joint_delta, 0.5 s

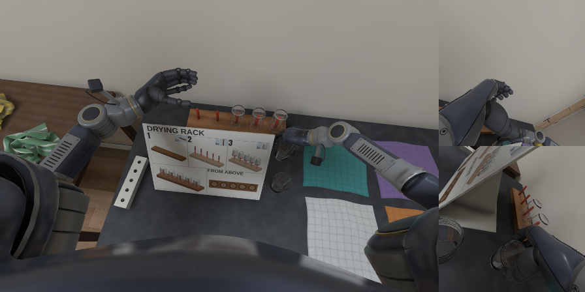R joints 65 57 -113 73 99 -38 -65, 453 -224 81, 0 0 -100, 47 88 0, 54, tips 15 12 124, 21 80 126, 4 83 125, -13 77 122, -28 87 109. L joints 95 47 -106 105 136 -36 -2, 441 120 404, 0 -100 0, -100 0 -1, 78, tips 15 0 125, 21 -93 126, 4 -93 125, -12 -94 122, -27 -92 108. Torso joints 761. Base. Head 6 64. Camera 95 6 801, 43 4 -90, 10 -99 0

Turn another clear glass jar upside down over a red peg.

R519589506607495479598485t501520497i499488499m501493499r500498500l500499500 L500502501502500501502501t500500500i500500500m500500500r500500500l499496498 T499 B500500500 E500500
